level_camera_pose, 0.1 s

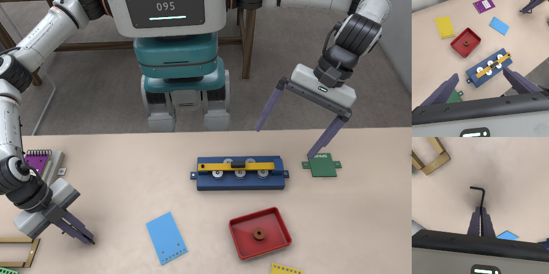R -352 704 203, 28 94 -20, 58 0 81, 4. L 164 534 376, -37 90 -24, -87 -24 43, 128. Base. Camera 730, -4 81 59, 100 5 0
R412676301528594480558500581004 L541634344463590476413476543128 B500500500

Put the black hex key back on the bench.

R412678301527594480558500581000
